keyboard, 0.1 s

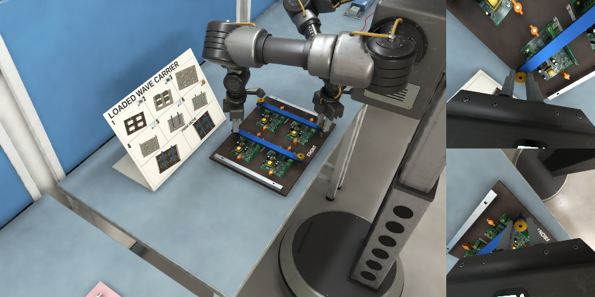R 345 986 1045, 0 100 0, 43 1 -90, 26. L 34 986 1043, -1 100 0, 1 0 -100, 22. Base. Camera 1049, -1 73 69, 100 1 0

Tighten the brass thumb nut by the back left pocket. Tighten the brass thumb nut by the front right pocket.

R> z11 L> z10
